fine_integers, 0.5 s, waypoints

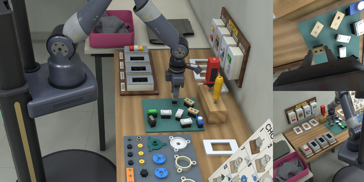R 448 -235 63, 0 1 -100, -42 -91 -1, 43. Base. Camera -271 -1237 943, 38 72 -58, 89 -46 2
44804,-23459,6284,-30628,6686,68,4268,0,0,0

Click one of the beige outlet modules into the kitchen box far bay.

45945,-10016,10340,-30671,6690,170,3343,-14,-57,0
